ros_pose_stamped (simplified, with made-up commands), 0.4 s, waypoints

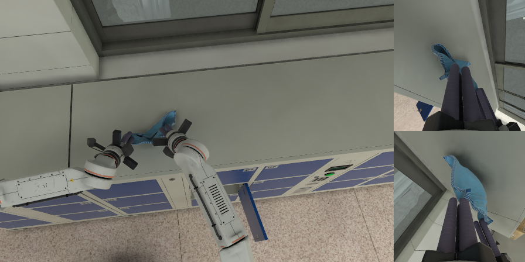R 748 -264 1142, 59 45 -67, -54 -40 -74, 9. L 713 -138 1140, 73 -12 -67, 66 -11 74, 9. Camera 343 -408 2153, 37 3 -93, 6 -100 0
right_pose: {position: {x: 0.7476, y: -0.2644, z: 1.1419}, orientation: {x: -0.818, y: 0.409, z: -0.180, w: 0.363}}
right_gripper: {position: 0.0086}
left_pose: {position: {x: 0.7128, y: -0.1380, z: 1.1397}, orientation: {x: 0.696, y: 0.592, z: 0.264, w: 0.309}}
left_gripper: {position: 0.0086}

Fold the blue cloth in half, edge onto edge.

right_pose: {position: {x: 0.7317, y: -0.2660, z: 1.1983}, orientation: {x: -0.810, y: 0.423, z: -0.185, w: 0.360}}
right_gripper: {position: 0.0002}
left_pose: {position: {x: 0.7038, y: -0.1386, z: 1.1959}, orientation: {x: 0.705, y: 0.582, z: 0.256, w: 0.314}}
left_gripper: {position: 0.0000}
